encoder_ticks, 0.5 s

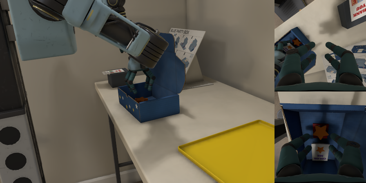R joints 55 -2 -79 83 53 -95 77, 377 99 77, 1 0 -100, 100 4 1, 51, tips 19 -33 131, 19 33 131, -19 32 131, -19 -32 131. L joints 37 76 -33 126 83 -93 -79, 398 298 218, 10 -7 -99, 53 85 -1, 25, tips 19 21 131, 19 -21 131, -19 -21 131, -19 21 131. Torso joints 710. Base. Camera 14 -870 389, 32 90 -30, 93 -36 -9
2669,2024,1147,2989,2649,964,2927,51,19,-33,131,19,33,131,-19,32,131,-19,-32,131,2469,2912,1670,3484,2988,984,1153,25,19,21,131,19,-21,131,-19,-21,131,-19,21,131,710,0,0,2048

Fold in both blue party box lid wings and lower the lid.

2818,2199,1143,3257,2786,889,2466,51,19,-34,131,19,33,131,-19,32,131,-19,-33,131,2504,2859,1674,3448,2999,980,965,26,19,21,131,19,-21,131,-19,-21,131,-19,21,131,710,0,0,2048
